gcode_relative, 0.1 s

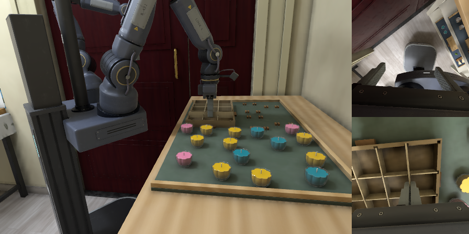R 334 -369 893, 0 0 -100, -77 -64 0, 1. L 308 163 1097, 0 0 -100, 0 -100 0, 110. Base. Camera -286 -938 1166, 59 74 -32, 77 -63 -5

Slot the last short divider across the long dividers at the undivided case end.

T1 G91 G1 X-0.3 Y0.2 Z-2.1 A0.0 B0.0 C0.0 S0.4
